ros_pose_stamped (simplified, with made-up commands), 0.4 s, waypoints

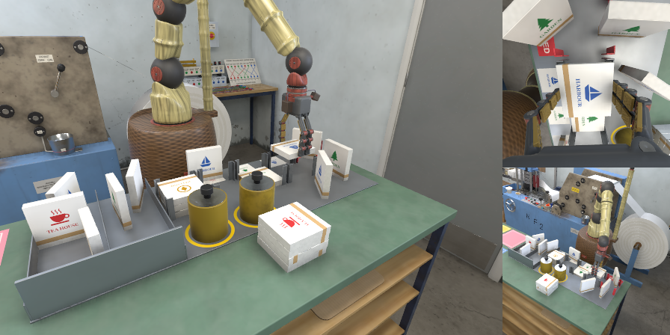R 489 277 104, 0 0 -100, 100 0 0, 103. Base. Camera 1180 -327 456, -76 48 -43, 53 85 1
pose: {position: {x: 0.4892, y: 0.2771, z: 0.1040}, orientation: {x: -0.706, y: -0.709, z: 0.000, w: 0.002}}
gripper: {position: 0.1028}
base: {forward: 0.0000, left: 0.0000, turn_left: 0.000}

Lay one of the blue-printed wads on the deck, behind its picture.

pose: {position: {x: 0.4889, y: 0.2772, z: 0.0709}, orientation: {x: -0.704, y: -0.711, z: 0.001, w: 0.001}}
gripper: {position: 0.0941}
base: {forward: 0.0001, left: 0.0000, turn_left: 0.000}
